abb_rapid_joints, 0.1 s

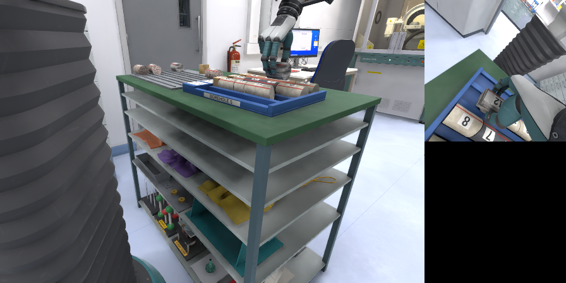R joints -12 81 75 102 -102 -145, 213 -619 985, 6 -7 -100, -63 77 -9, 42, tips 16 18 124, 25 76 125, 7 76 125, -10 43 56, -22 42 51. Torso joints 453. Base. Camera -463 -387 1060, 91 -6 -41, -6 -100 1
MoveAbsJ [-12.1,80.8,74.8,102.2,-102.2,-145.1], vmax, fine, tool0;
g_MoveTo 42.1;
Set_thumb [16.1,18.4,124.4];
Set_index [24.6,75.6,125.5];
Set_middle [7.1,75.5,125.3];
Set_ring [-10.2,42.9,56.0];
Set_little [-22.1,42.1,50.8];
Set_torso [453.4];
Set_base [0.0,0.0,0.0];

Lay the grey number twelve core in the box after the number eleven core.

MoveAbsJ [-11.4,80.4,74.9,101.7,-102.8,-144.8], vmax, fine, tool0;
g_MoveTo 27.2;
Set_thumb [18.1,53.4,112.4];
Set_index [21.7,56.9,121.1];
Set_middle [6.1,57.9,119.7];
Set_ring [-10.6,42.4,55.8];
Set_little [-21.7,42.1,50.7];
Set_base [-10.4,-3.0,-2.6];
